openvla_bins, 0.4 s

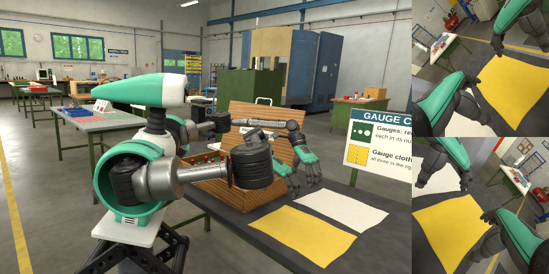R 268 196 940, -2 97 26, 91 13 -40, 94, tips 15 -8 124, 21 101 125, 4 101 125, -13 101 122, -28 101 104. L 388 171 1042, -2 97 25, -36 -24 90, 93, tips 15 8 124, 21 -100 126, 4 -101 126, -13 -101 122, -27 -99 105. Base. Camera 573, 3 -97 -25

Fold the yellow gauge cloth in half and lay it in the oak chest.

128 128 128 128 128 128 249 128 128 128 128 128 128 128 128 128 128 128 128 128 128 128 128 128 128 128 128 128 247 128 128 128 128 128 128 128 128 128 128 128 128 128 128 128 154 92 120
